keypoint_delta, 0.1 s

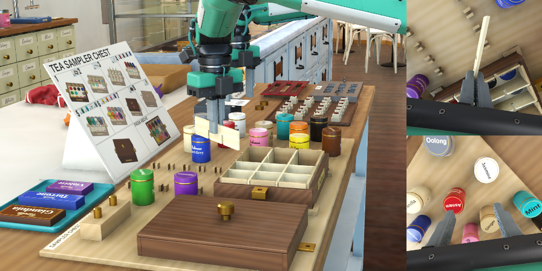R 79 314 1563, 0 100 -1, 83 0 56, 61. L 17 325 1278, -1 100 1, 86 0 52, 3. Base. Camera 451, -1 26 97, 100 3 0

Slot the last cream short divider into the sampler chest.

R500500500 L530499496496500500508500499 B500500500
